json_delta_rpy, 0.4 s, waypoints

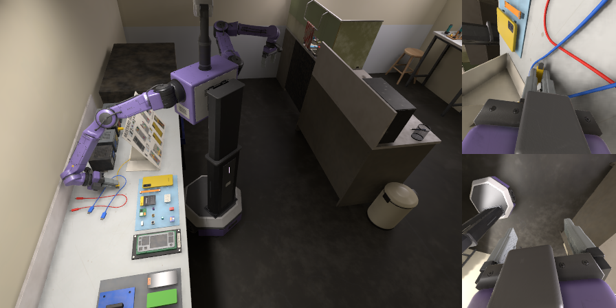R 78 -613 326, 0 0 -100, 0 -100 0, 94. L 99 610 25, -34 -73 -59, 25 53 -81, 12. Base. Camera -898 846 1154, 46 -54 -71, -72 -69 6

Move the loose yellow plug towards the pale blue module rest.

{"left": {"position": {"x": 5.3, "y": 0.3, "z": -7.9}, "rotation": {"roll": 0.9, "pitch": -0.5, "yaw": -2.0}, "grip": 0.10}, "base": {"forward": 0.1, "left": 0.0, "turn_left": 0.0}}
